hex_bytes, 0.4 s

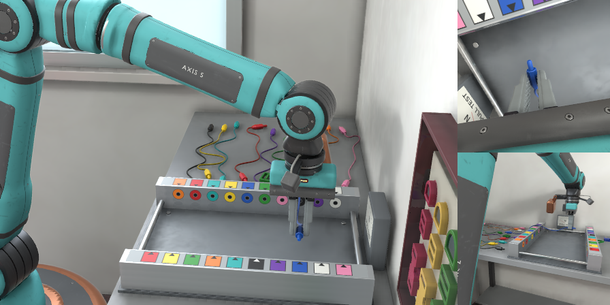R 130 576 947, 0 100 1, -99 0 14, 12. Camera 651, 0 41 91, 100 0 0

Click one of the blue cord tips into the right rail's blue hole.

94A8018B07FA7F27DFFFF
